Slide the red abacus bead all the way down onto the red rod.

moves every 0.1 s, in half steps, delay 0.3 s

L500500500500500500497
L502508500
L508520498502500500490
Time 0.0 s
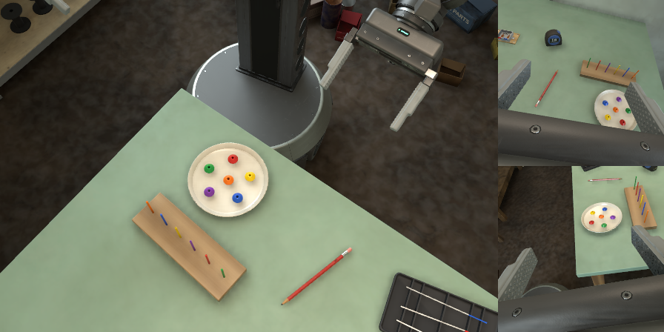C565 R429656411572546449443498418110e345658485 L537651347445545429422502562110e633636408

L508544498504500500500
L502572498508500498492e488578492
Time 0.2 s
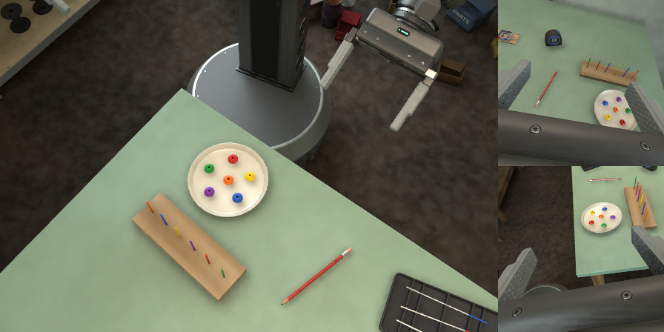C565 R429656411572546449443498418110e345658485 L538651347445545429422502562107e633636408

L488588502512500496500e498536500
L476588506514500496500e498498498
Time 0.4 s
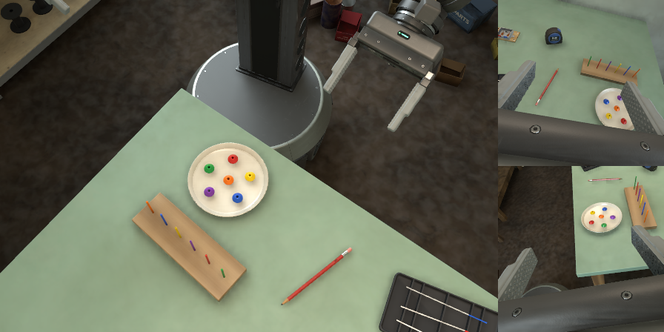C565 R429656412572546449443498418110e345658485 L538653347445546430422501562100e632641407

L466584509514500494494e484514476
L458578511514502494500e457550453
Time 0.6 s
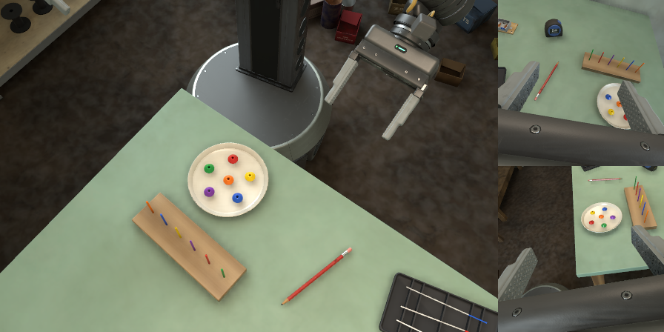C565 R430656411572546449443498418110e345658485 L538661346445548432422500562092e631650405

L450572511514502494500e445558441
L444574513516502492493e435542435
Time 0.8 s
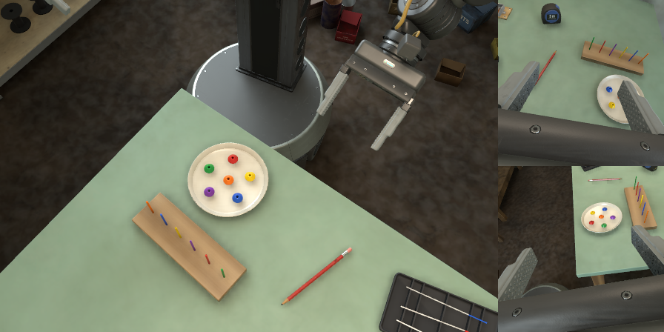C565 R430656411572546449443498418110e345658485 L536670347446552434422498562087e630651405

L434578517518502490500e425530429
L426580523520502490494e415524426
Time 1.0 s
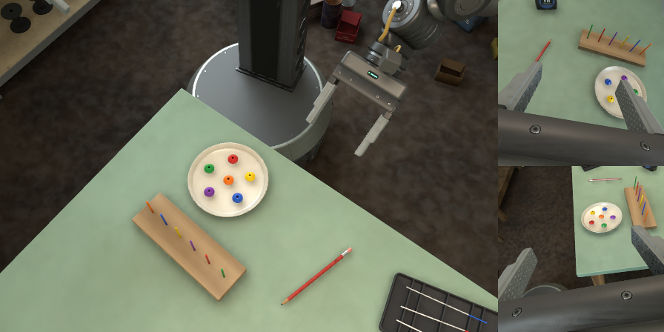C565 R429656412572546449443498418110e345658485 L531678348447556437422496563086e627655401

L423582526520500488500e403516424
L425580529520498486493e397506424
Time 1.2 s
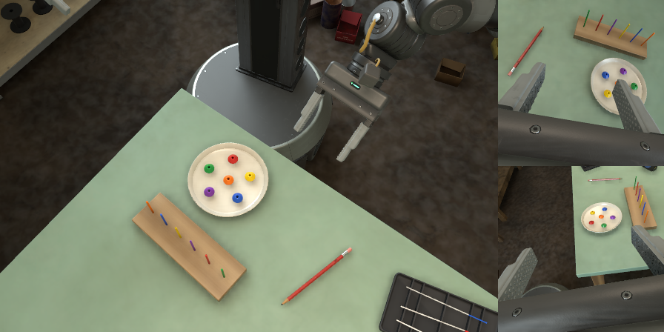C565 R430656411572546449443498418110e345658485 L525686349448561441422495563079e621660395

L423578532520498486500e385494428
L425576537518496484493e383474428
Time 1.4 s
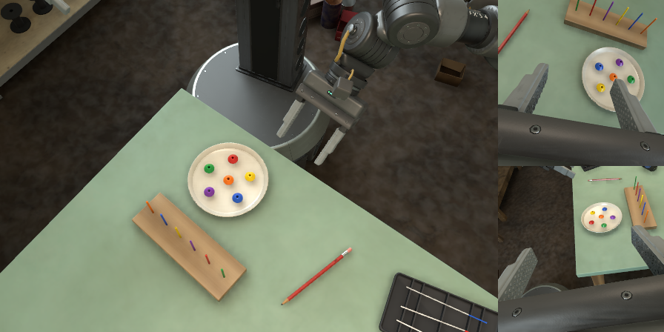C565 R429656411572546449443498418110e345658485 L517694351450567445422493563073e612663387

L429574541518496482500e375454434
L441566543514494480493e369440439
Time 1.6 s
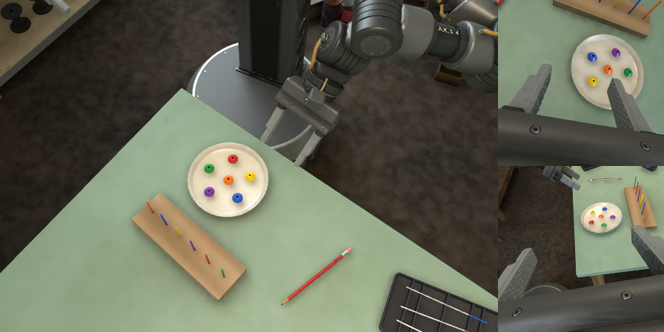C565 R430656411572546449443498418110e345658485 L509702354453573450422492562066e602664379

L457554545510492480500e365434451
L475540540506492482500e383438466
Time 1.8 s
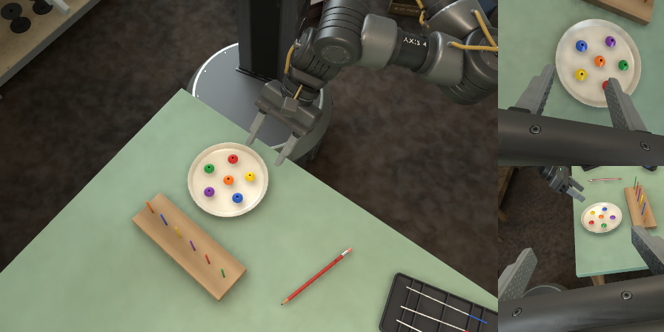C565 R430656411572546449443498418110e345658485 L502709358458578454420492560059e590662372

L491526528504492486500e412454482
L500514516e452470493
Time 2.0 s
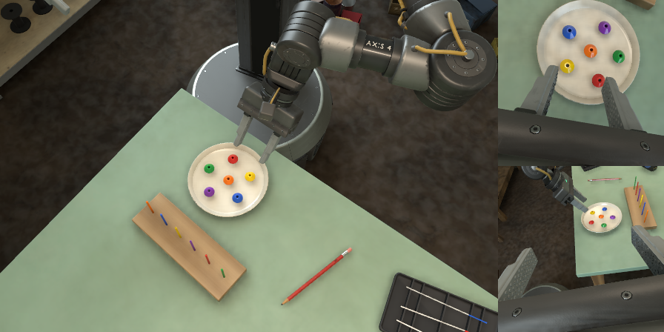C565 R429656411572546449443498418110e345658485 L496716362464583457419495558052e577656366

hold
L502502502500500498497
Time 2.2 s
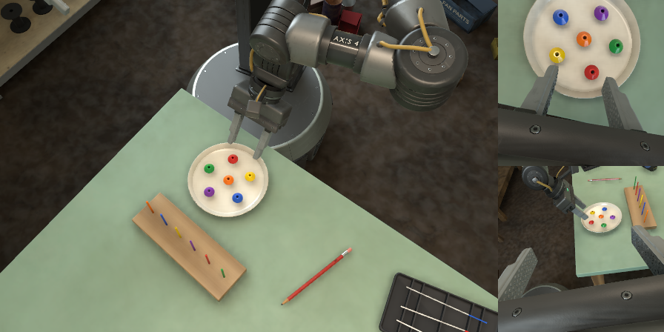C565 R429656411572546449443498418110e345658485 L493719366470585457417498556052e565650362

L500500500500500498497
hold
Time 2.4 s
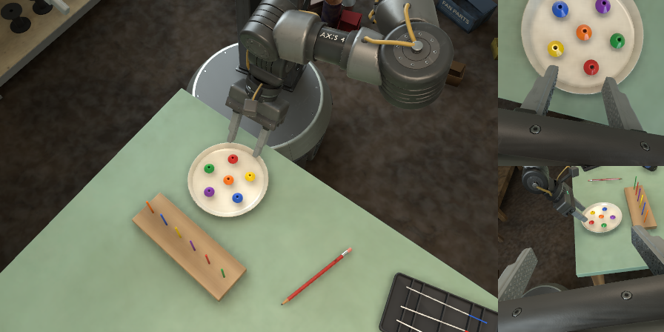C565 R429656411572546449443498418110e345658485 L493721367472586457416500554052e559647361

hold
hold
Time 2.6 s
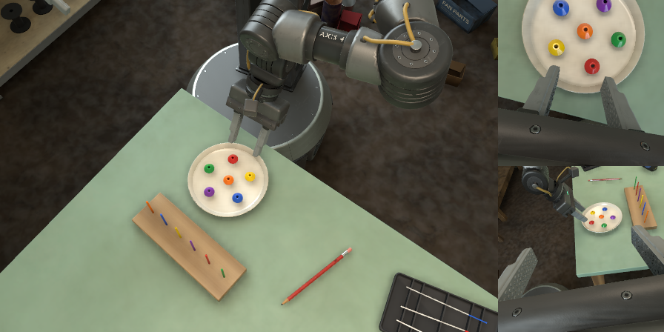C565 R430656411572546449443498418110e345658485 L494721367473586457416500554049e558646361

hold
L492504496500500502482
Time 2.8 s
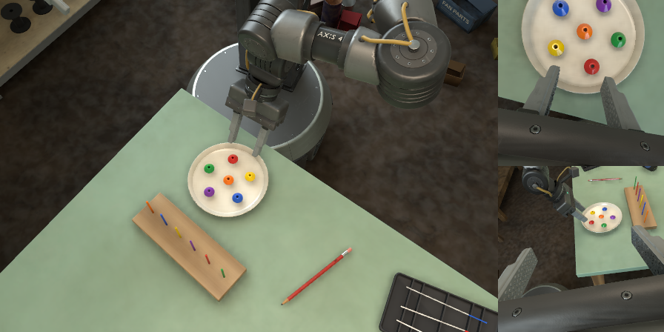C565 R429656411572546449443498418110e345658485 L493721367473586457416501554049e558646361

L484510492e494496500
L474518487500500500500e482494498
L468524483e476494498
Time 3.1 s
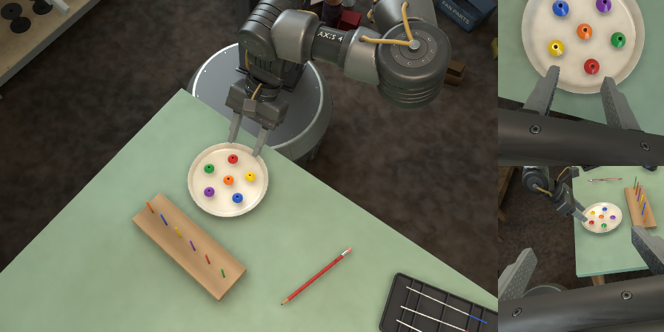C565 R430656411572546449443498418110e345658485 L494721367473586457416501554049e558646361

L474528487e478494500
L484528490e486494500
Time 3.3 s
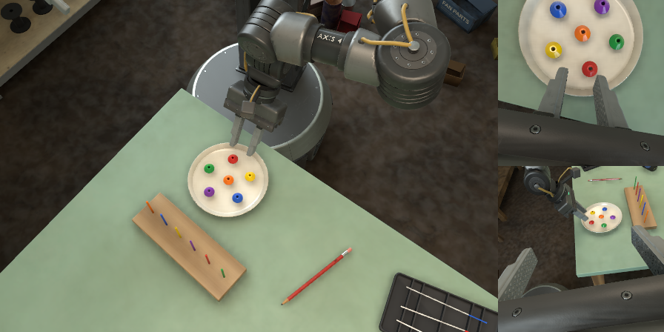C565 R430656411572546449443498418110e345658485 L492722366472586457416500554031e557646361

L494520494e494494500
L498514496e498494498
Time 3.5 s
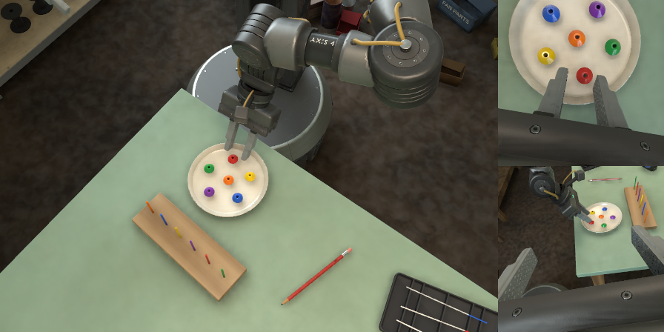C565 R429656411572546449443498418110e345658485 L489724364473586457416500554031e555645361

Le498494500
hold
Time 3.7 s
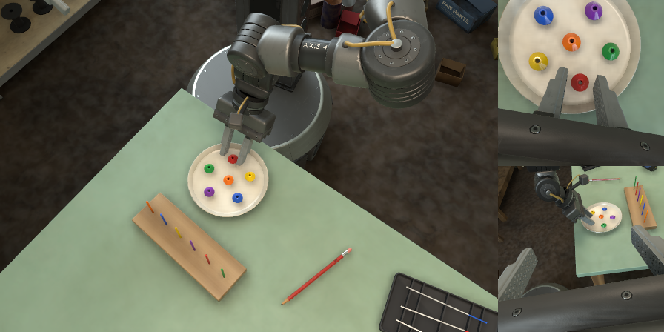C565 R429656411572546449443498418110e345658485 L487727363473586457416500554031e553645361

hold
L502500502500500500485
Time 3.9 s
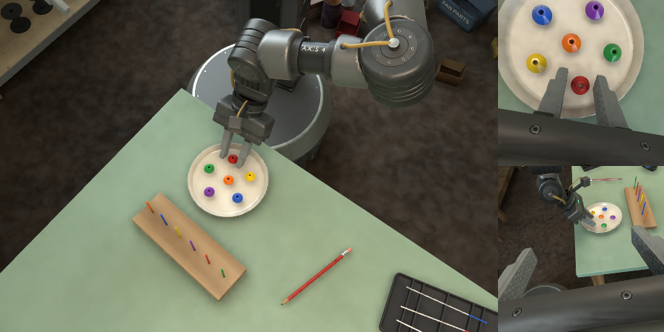C565 R430656411572546449443498418110e345658485 L487728363473586457416500554031e552644361

hold
L500500500
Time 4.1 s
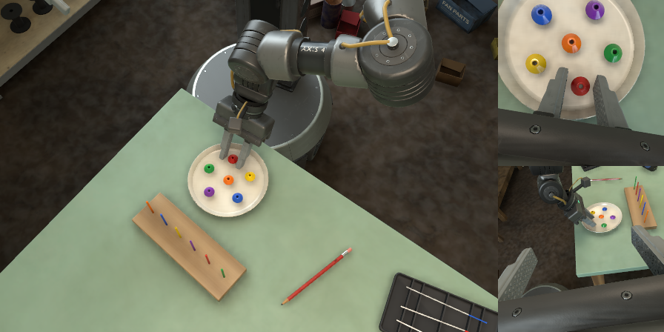C565 R429656411572546449443498418110e345658485 L487729363473586457416500554031e552644361

hold
hold
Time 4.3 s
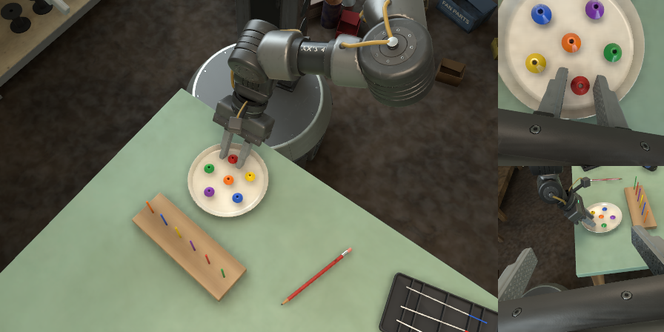C565 R429656411572546449443498418110e345658485 L487729363473586457416500554031e552644361

hold
L500500500500500500493
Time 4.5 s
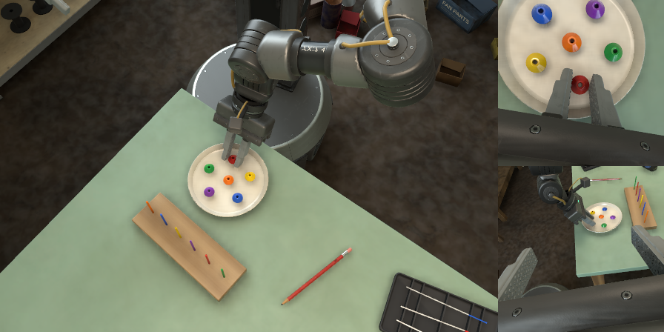C565 R430656411572546449443498418110e345658485 L487729363473586457416500554021e552644361

L500500500500500500504
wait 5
L502488500
L500472498
L498450484
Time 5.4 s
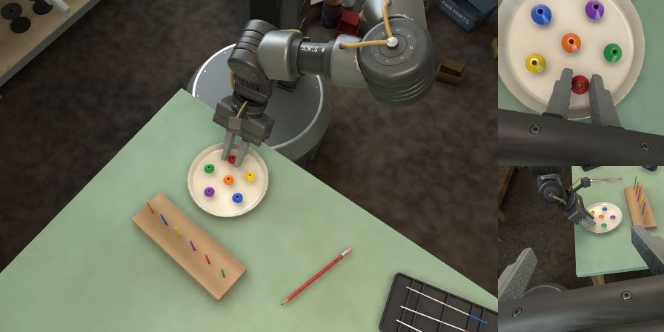C565 R429656411572546449443498418110e345658485 L487729363473586457416500554021e552644361

L495434468
L491428444
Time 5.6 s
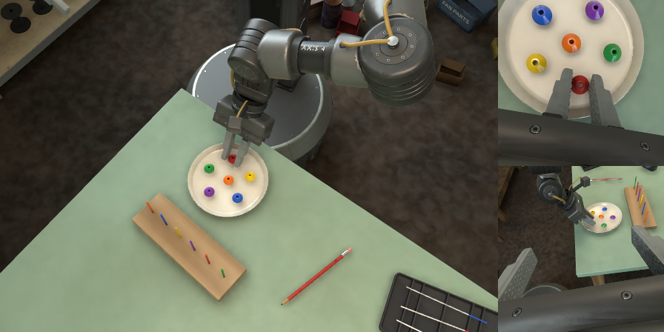C565 R429656411572546449443498418110e345658485 L487727363473586457416500554021e552643361

L489432426500498500500
L488444412
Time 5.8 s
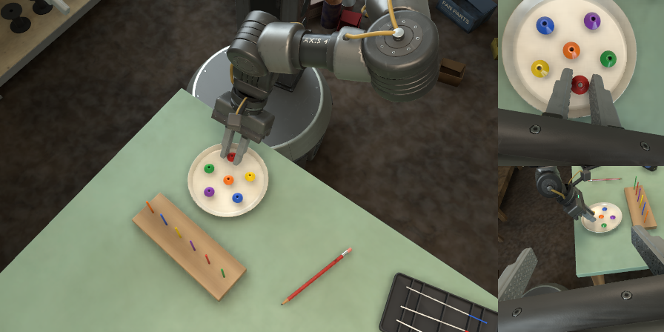C565 R429656411572546449443498418110e345658485 L486722361473586457416500554021e553640361

L486454404e522472504
L486466398500498500500
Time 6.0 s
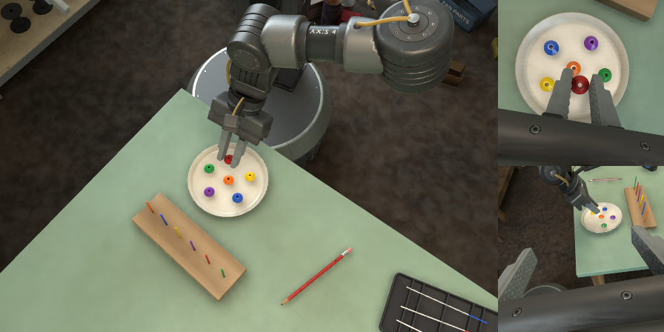C565 R429656412572546449443498418110e345658485 L485715355473586457416500554021e555635361

L486478398
L484488398
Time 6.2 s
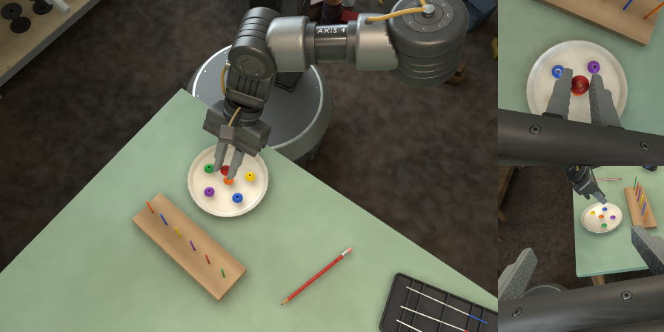C565 R430656411572546449443498418110e345658485 L484709345473586457416500554021e558631361

L486498402498498502500
L488504414
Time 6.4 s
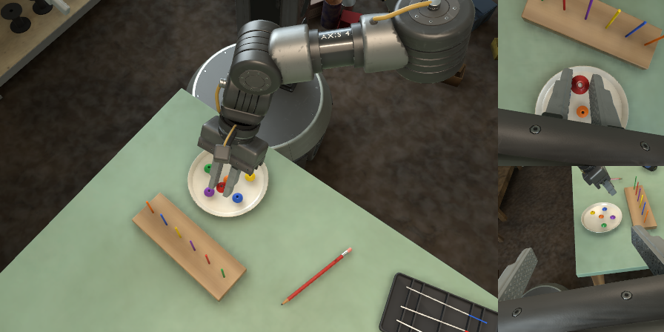C565 R429656411572546449443498418110e345658485 L483706335474587457415500553021e559629362

L489508430
L493508452
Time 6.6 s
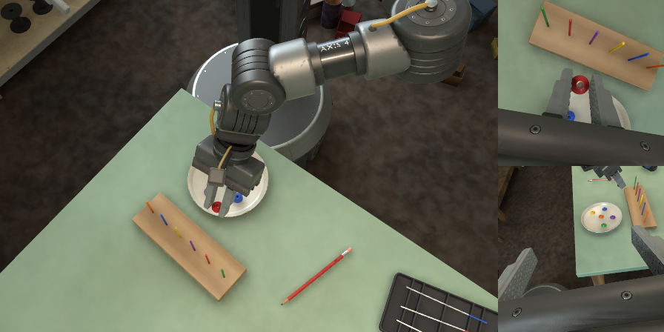C565 R429656411572546449443498418110e345658485 L481705325474587457415500553021e559629361

L497506470500498500500
L498502486
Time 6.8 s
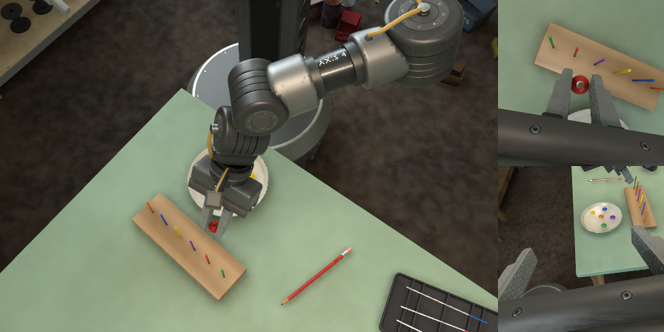C565 R430656411572546449443498418110e345658485 L480706316473586457415500552021e557631361

hold
hold
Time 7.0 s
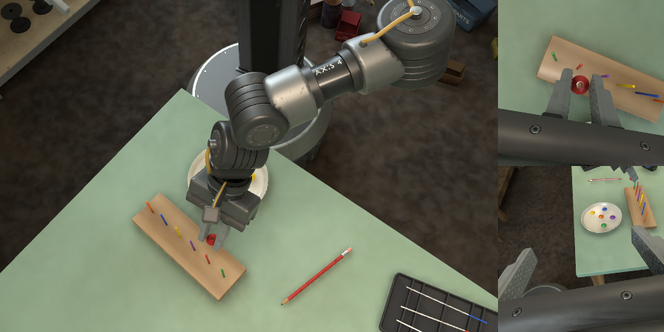C565 R429656411572546449443498418110e345658485 L480706312473586457415500552021e555632361

hold
hold
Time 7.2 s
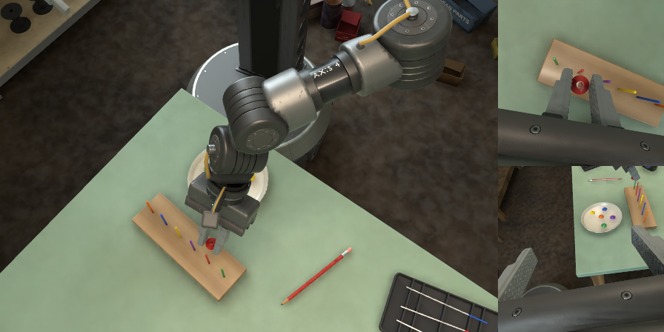C565 R429656411572546449443498418110e345658485 L479707310474586457414500552021e554632361

L496502496
L490502490
L488506486
L488508486
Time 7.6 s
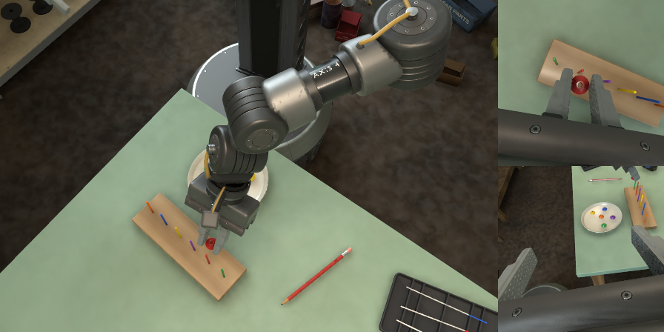C565 R429656411572546449443498418110e345658485 L479707311474586457414500551021e553632361

L490508488
L492508492
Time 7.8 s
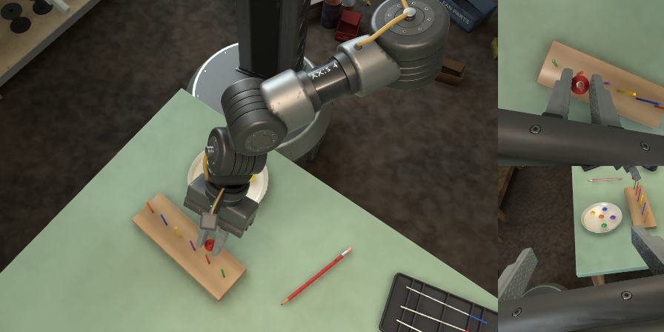C565 R430656411572546449443498418110e345658485 L479707310474586457414500552021e552632361

L498508496
L500508498
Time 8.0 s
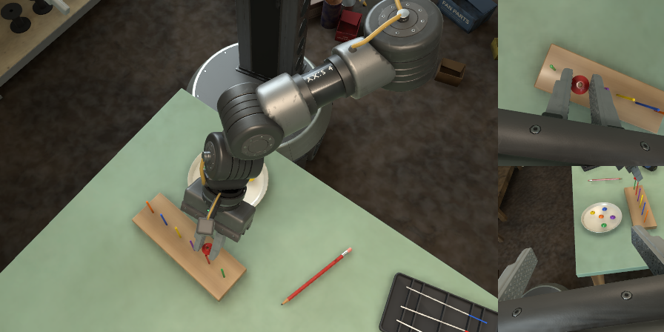C565 R429656411572546449443498418110e345658485 L477708308474586457414500551021e551633361

L500508498
L500510500
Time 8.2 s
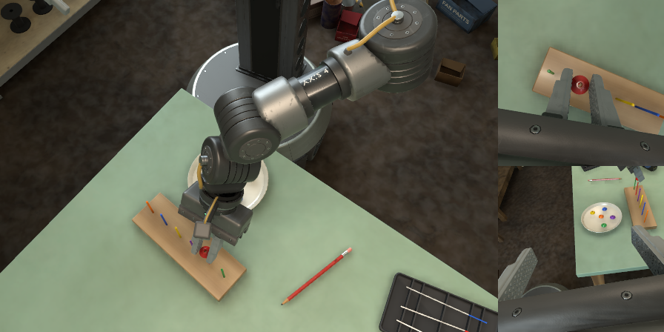C565 R429656411572546449443498418110e345658485 L476708307474586457414500551021e549634361

L500514502
L500516502
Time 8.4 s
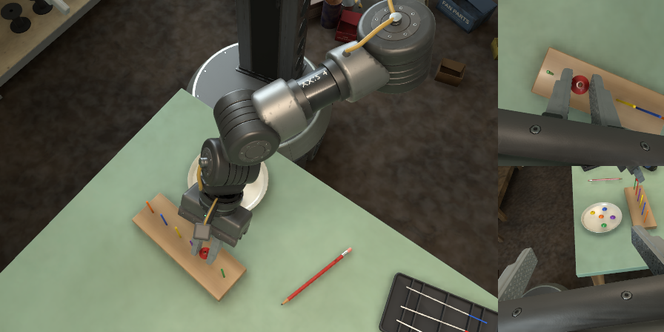C565 R429656411572546449443498418110e345658485 L476709307474586457414500551021e549634361

L500524500
L500530500
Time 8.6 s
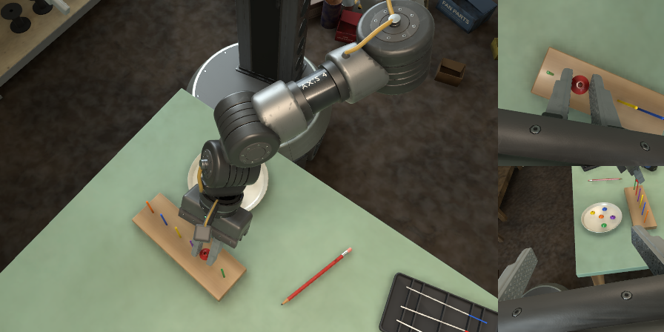C565 R430656411572546449443498418110e345658485 L476710307474586457414500551021e549635361

L500536500
L500538500
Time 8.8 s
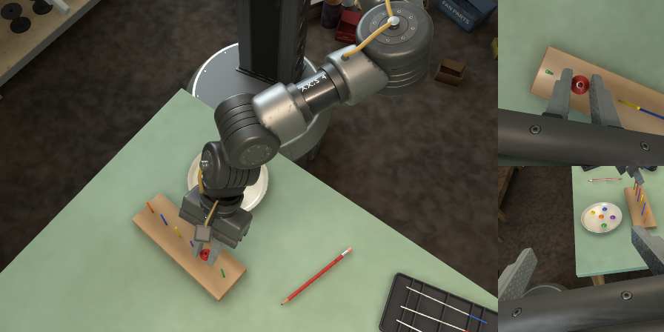C565 R429656411572546449443498418110e345658485 L476712307474586457414500551021e549636361

L500538500
L500534500e496512500
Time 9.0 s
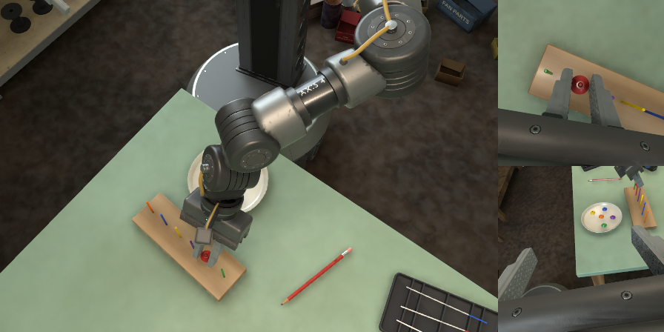C565 R429656411572546449443498418110e345658485 L476715307474586457414500552021e549638361

L500526500e496508500
L500518500
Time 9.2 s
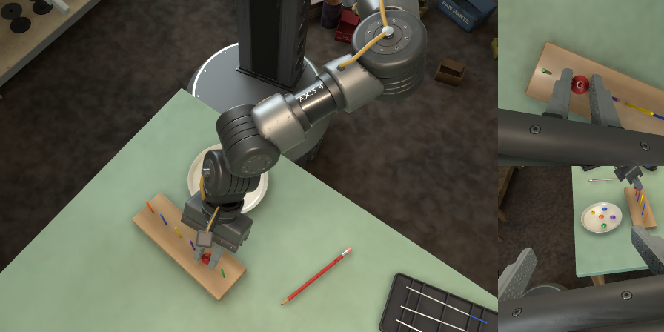C565 R429656411572546449443498418110e345658485 L476719307474586457414500551021e548640361

hold
L500502500
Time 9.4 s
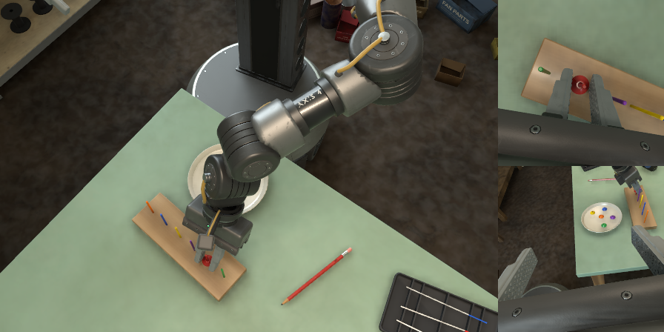C565 R430656411572546449443498418110e345658485 L476723307474586457414500551021e548642361

hold
hold
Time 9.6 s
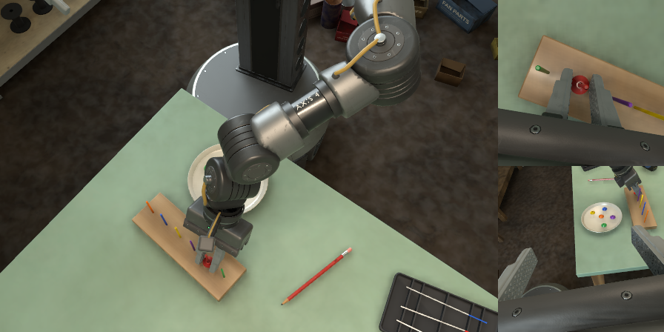C565 R429656411572546449443498418110e345658485 L476725307474586457414500551021e547643361

L500500500500500500510
L500500500500500500509
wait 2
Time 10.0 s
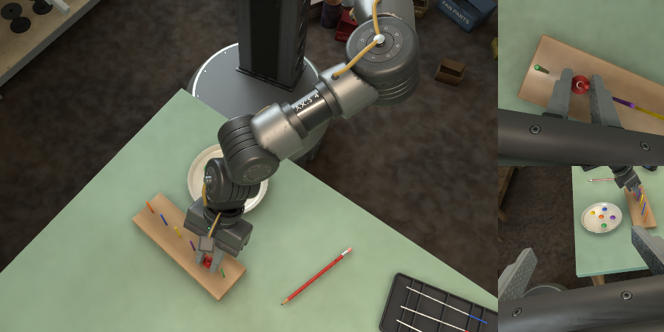C565 R429656411572546449443498418110e345658485 L476725307474586457414500551021e547643361

L502492500
L502478500
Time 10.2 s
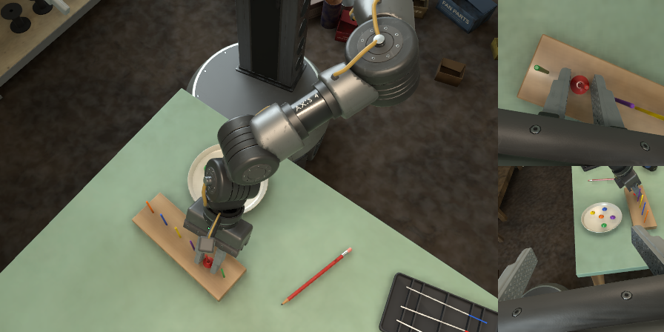C565 R429656411572546449443498418110e345658485 L476725307474586457414500551031e547643361

L500454500
L500428502
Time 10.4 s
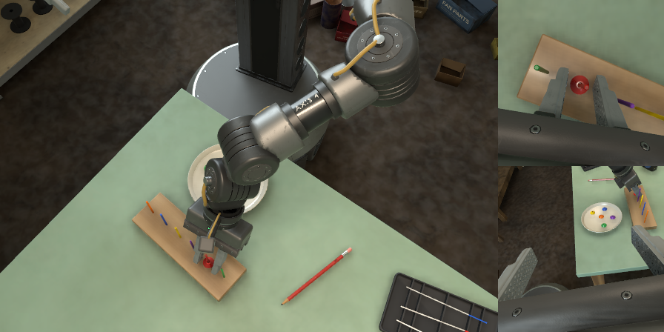C565 R429656411572546449443498418110e345658485 L476725307474586457414500551030e547643361

L500406504500500500503
L504394510
